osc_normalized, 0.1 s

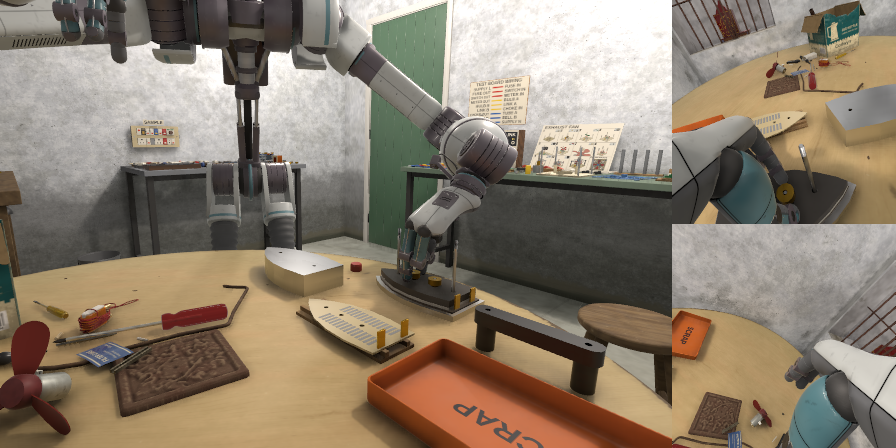R 612 -212 423, 0 0 -100, 100 0 0, 119, tips 21 -14 152, 30 130 154, 6 130 155. L 581 275 50, -21 -13 -97, -56 83 1, 14, tips 22 -34 153, 23 -83 155, 9 -54 87. Base. Camera 1236 -54 291, -95 25 -21, 25 97 0

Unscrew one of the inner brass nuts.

[0.000, 0.000, 0.000, 0.000, 0.000, 0.000, -1.00, 0.000, 0.000, 0.000, 0.000, 0.000, 0.000, 0.000, 0.000, 0.000, -0.001, -0.005, -0.001, -0.001, 0.000, -0.331, 0.73, 0.000, 0.000, 0.000, 0.000, 0.000, 0.000, 0.000, 0.000, 0.000, 0.000, 0.000, 0.000]
